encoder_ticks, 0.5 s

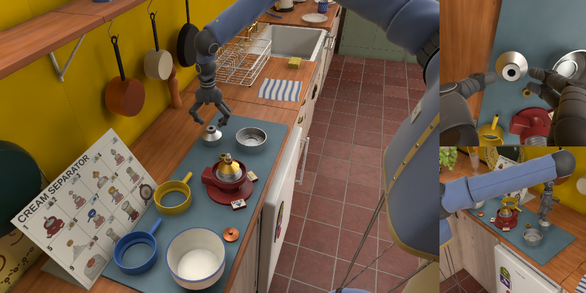R joints 111 39 -133 97 -60 12 -45, 800 -337 1027, 0 -1 -100, -98 -17 1, 57, tips 0 -40 165, 15 39 166, -15 39 167. Torso joints 850. Base. Camera 382 686 1819, 27 -72 -64, -95 -31 -5
3307,2495,540,3151,1364,2183,1533,57,0,-40,165,15,39,166,-15,39,167,850,0,0,2048

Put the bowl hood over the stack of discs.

3241,2518,614,3135,1328,2138,1509,42,0,-34,158,15,28,160,-15,31,160,850,0,0,2048
